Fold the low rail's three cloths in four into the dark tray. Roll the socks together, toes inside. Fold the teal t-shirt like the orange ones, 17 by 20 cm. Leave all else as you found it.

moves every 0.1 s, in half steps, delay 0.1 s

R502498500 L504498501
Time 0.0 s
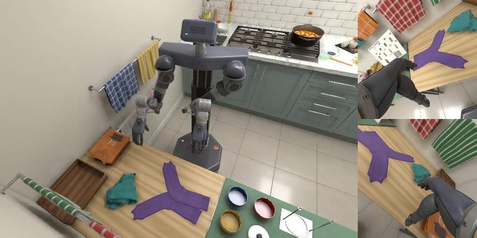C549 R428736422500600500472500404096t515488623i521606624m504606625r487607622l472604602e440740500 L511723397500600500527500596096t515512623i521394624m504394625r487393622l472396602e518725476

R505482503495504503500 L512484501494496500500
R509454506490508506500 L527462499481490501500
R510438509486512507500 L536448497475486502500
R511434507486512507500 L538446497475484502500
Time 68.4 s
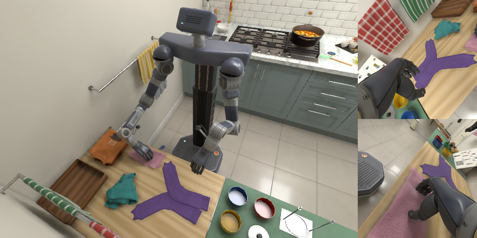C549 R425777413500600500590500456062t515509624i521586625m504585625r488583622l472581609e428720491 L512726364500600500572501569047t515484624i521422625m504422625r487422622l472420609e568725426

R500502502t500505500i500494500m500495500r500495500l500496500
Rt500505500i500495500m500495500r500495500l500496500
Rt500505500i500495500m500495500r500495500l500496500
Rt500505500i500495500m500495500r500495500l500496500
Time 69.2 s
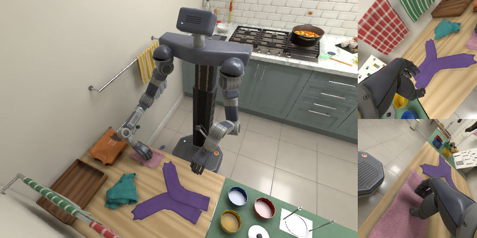C549 R425777413500600500590500456043t515517624i521575625m504575625r488571622l473570609e428720491 L512726364500600500572500569047t515484624i521422625m504422625r487422622l472420609e568725426

Rt500505500i500495500m500495500r500495500l500495500
Rt500505500i500495500m500495500r500495500l500495500
Rt500505500i500495500m500495500r500494500l500494500
Rt500505500i500495500m500495500r500494500l500494500
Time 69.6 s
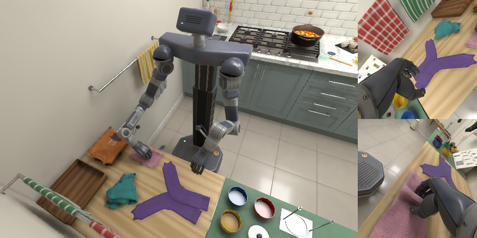C549 R425777413500600500590500456033t515521624i521570625m504569625r488564622l473563609e428720491 L512726364500600500572500569047t515484624i521422625m504422625r487422622l472420609e568725426

Rt500506500i500495500m500495500r500494500l500494500
Rt500506500i500495500m500495500r500494500l500494500
Rt500506500i500495500m500495500r500494500l500494500
Rt500507500i500494500m500495500r500494499l500494500
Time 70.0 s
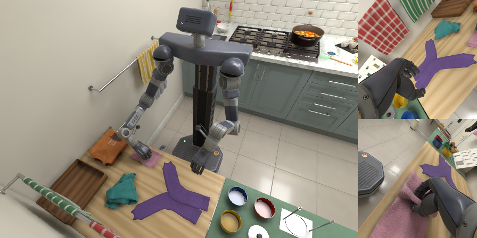C549 R425777413500600500590500456023t515526625i521564626m504563625r487557622l472556610e428720491 L512726364500600500572500569047t515484624i521422625m504422625r487422622l472420609e568725426

Rt500507500i500494500m500495500r500494499l500494500
Rt500508499i500494499m500495500r500494500
Rt501509499i500493499m500495500r500495500
Rt501504499i499493500m500495500r500496500
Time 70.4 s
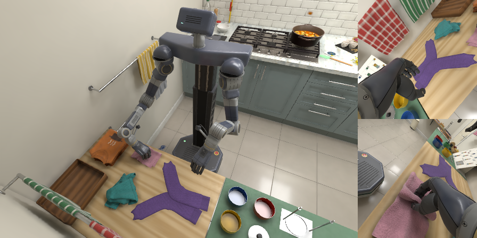C549 R425777413500600500590500456013t514530625i522559626m504557626r487550622l472549610e428720491 L512726364500600500572501569047t515484624i521422625m504422625r487422622l472420609e568725426

Rm500494500
R500502502i500492499m500493499
Ri500491498m500493499
Rt501510498i500494498m500497498
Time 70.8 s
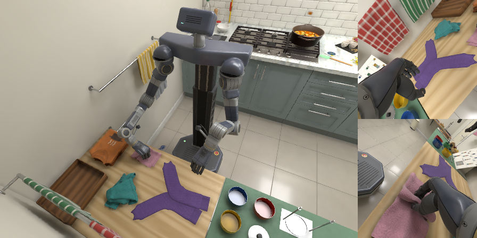C549 R426776413500600500590500456011t514528625i521554627m504553627r487548622l472549610e428720491 L512726364500600500572501569047t515484624i521422625m504422625r487422622l472420609e568725426

Rt502519495i499491496m500495497
Rt503528492i498488495m500493496
Rt504530490i498488495
hold
R500504502i500488495m501492496
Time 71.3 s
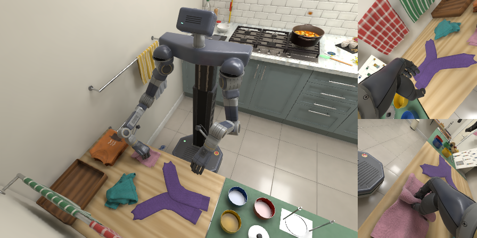C549 R425776413500600500590500456007t513530625i520550625m503553626r487548622l472549610e428720491 L512726364500600500572500569047t515484624i521422625m504422625r487422622l472420609e568725426

hold
hold
hold
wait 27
R500494502
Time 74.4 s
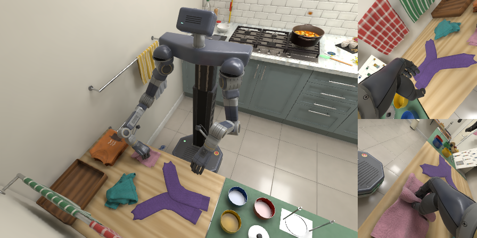C549 R425776413500600500590500456006t514531625i521552626m503553626r487548622l472549610e428720491 L512726364500600500572500569047t515484624i521422625m504422625r487422622l472420609e568725426

R500488502
R500484502
R500482502
R501480502
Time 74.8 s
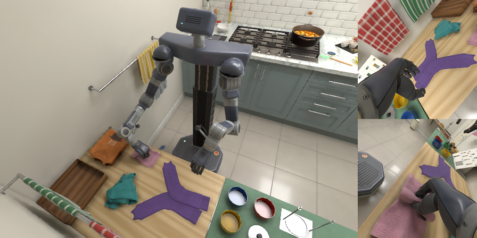C549 R425774413500600500590500456006t514532625i521552626m503553626r487548623l472549610e428720492 L511726364500600500572500569047t515484624i521422625m504422625r487422622l472420609e568725426

R501482502
R500482500
R500482500
R502482500
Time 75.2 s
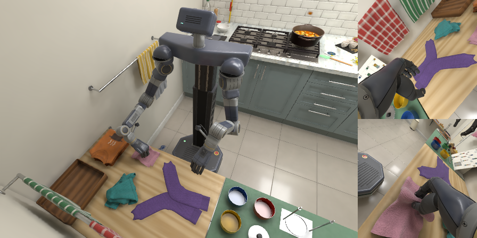C549 R425770413500600500590500456006t514532625i521552626m503553626r487548623l472549610e427719492 L512726364500600500572500569047t515484624i521422625m504422625r487422622l472420609e568725426

R501482502
Rm502491496
R500496502
hold
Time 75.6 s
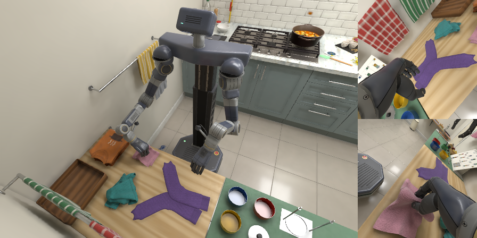C549 R425768413500600500590500456006t514532625i521552626m503553626r487548623l472549610e427719492 L512726364500600500572500569047t515484624i521422625m504422625r487422622l472420609e568725426

hold
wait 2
R502486500
R502474500
R501468502
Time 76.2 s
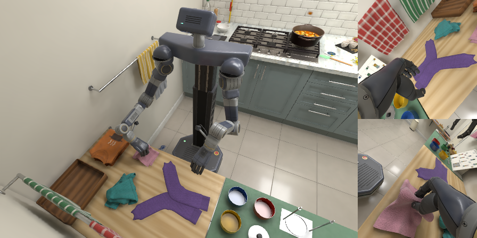C549 R425766413500600500590500456006t514532625i521552626m504553626r487548623l472549610e427719492 L511726364500600500572500569047t515484624i521422625m504422625r487422622l472420609e568725426

R501468502
R502470500
R502470500
R501468502
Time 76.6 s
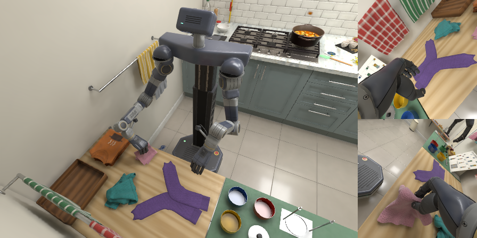C549 R425759413500600500590500456006t514532625i521552626m504554627r487548623l472549610e426718492 L511726364500600500572500569047t515484624i521422625m504422625r487422622l472420609e568725426

R501468502
R501470502
R500470500500502498500
R498466493499510498500
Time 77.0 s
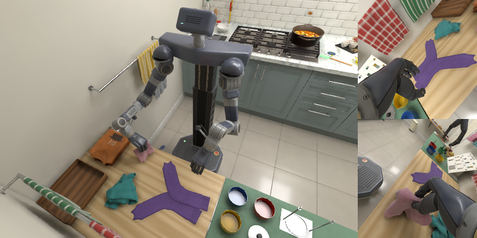C549 R425752413500600500590500456006t514532625i521552626m504553627r487548623l472549610e424717491 L511726364500600500572500569047t515484624i521422625m504422625r487422622l472420609e568725426

R495462488497518497500
R493458488497522495500e491494502
R493460488497522495500
R493460486497522495500
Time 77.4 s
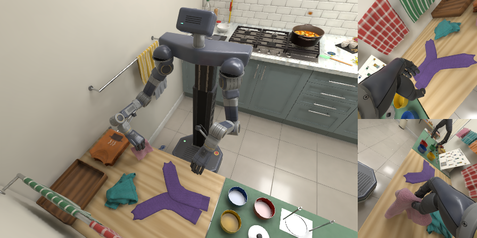C549 R424744410503600498583496444006t514532625i521552626m504554627r487548623l472549610e423716491 L511726364500600500572500569047t515484624i521422625m504422625r487422622l472420609e568725426

R493460486495522495500
R493460486495522497500
R493464488497522497500
R498476493
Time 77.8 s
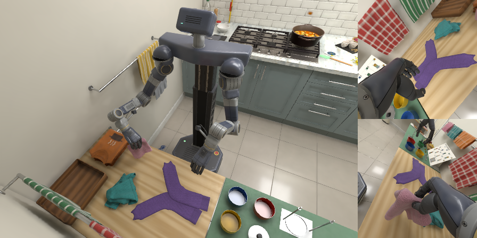C549 R422735406506600494572492431006t513532625i521552626m504554627r487548623l472549610e422716491 L511726364500600500572500569047t515484624i521422625m504422625r487422622l472420609e568725426

R500492498
hold
hold
R501498502500502500500
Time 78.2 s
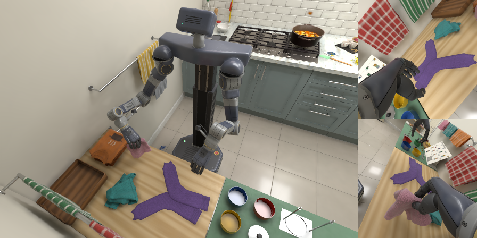C549 R422733406506600494569491428006t513532625i521552626m504554627r487548623l472549610e422715490 L511726364500600500572500569047t515484624i521422625m504422625r487422622l472420609e568725426

hold
hold
hold
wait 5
R499504498496512499500
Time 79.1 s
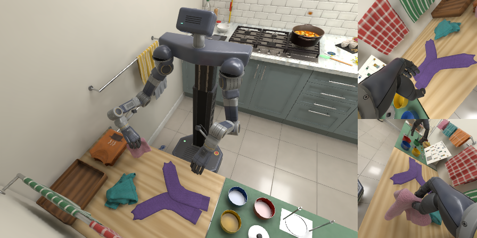C549 R422733406506600494569491428006t513532625i521552626m504554627r487548623l472549610e422716491 L511726364500600500572500569047t515484624i521422625m504422625r487422622l472420609e568725426

R496508493492524498500
R494508490490528498500
R494508490490528499500t505526491
R496510491492528500500
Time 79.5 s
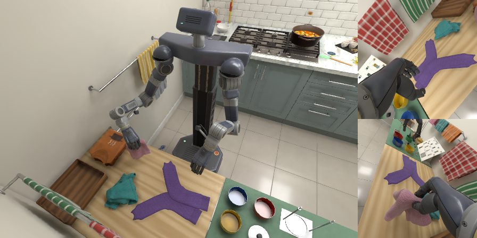C549 R421735404506599488558487419006t512532625i521552626m504554627r487549623l472549610e426719493 L511726364500600500572500569047t515484624i521422625m504422625r487422622l472420609e568725426

R496510491492530500500
R496508491492530500500t505526491
R496508491490528498500
R496510491490528498500
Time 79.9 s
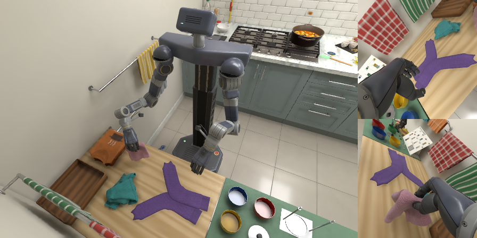C549 R419737401503598481538481409005t512532625i521552626m504554627r487549623l472549610e434724496 L511726364500600500572500569047t515484624i521422625m504422625r487422622l472420609e568725426

R496510493492528500500i499486494
R496508491492528500500
R496508491490528499500
R496510491490528499500
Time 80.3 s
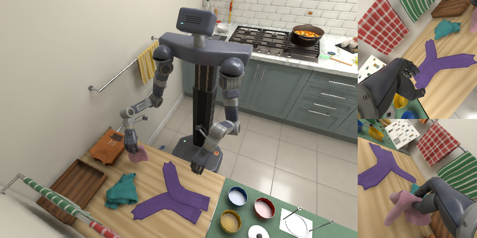C549 R418739398499597474518475405005t512533625i523551626m504554627r487549623l472549610e443727498 L511726364500600500572500569047t515484624i521422625m504422625r487422622l472420609e568725426

R496510491492530500500
R497508489492530498500
R497508489492528498500
R496510491492528500500
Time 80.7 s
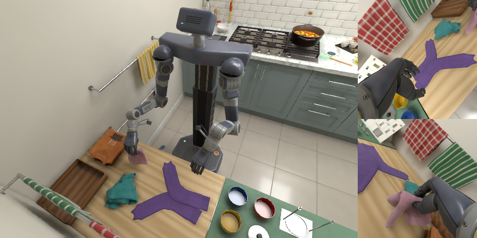C549 R416742395494595469496468405004t511533625i524551626m504554627r487549623l472549610e451730500 L512726364500600500572500569047t515484624i521422625m504422625r487422622l472420609e568725426

R496510491490528499500
R496510491490528499500
R496510491492528500500
R494510490492530500500
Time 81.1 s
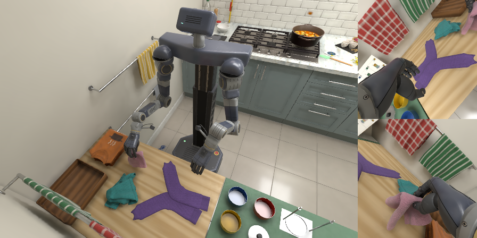C549 R415744393488593464475462411004t511533625i524551626m504555627r487549623l472549610e458731501 L512726364500600500572500569047t515484624i521422625m504422625r487422622l472420609e568725426

R496510491492528500500
R501514496494516499500
R503522503
R502524507
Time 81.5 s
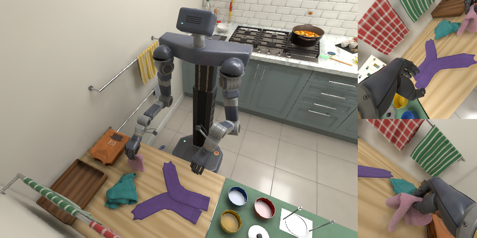C549 R414747390482591462460458419004t510534624i523551626m504555627r487549623l472549610e461731502 L512726364500600500572500569047t515484624i521422625m504422625r487422622l472420609e568725426

R502522509
R502524509
R502524507
R502524507
